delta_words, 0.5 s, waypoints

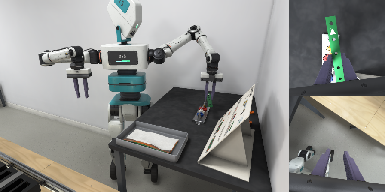R -381 356 983, -1 100 0, -100 -1 8, 40. L 419 429 1086, 0 100 0, 96 0 -27, 26. Base. Camera 538, -1 35 94, 100 3 0

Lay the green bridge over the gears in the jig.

R near 1 tipaway 0 L left 37 down 4 near 24 cw 10 close 26 B500500500
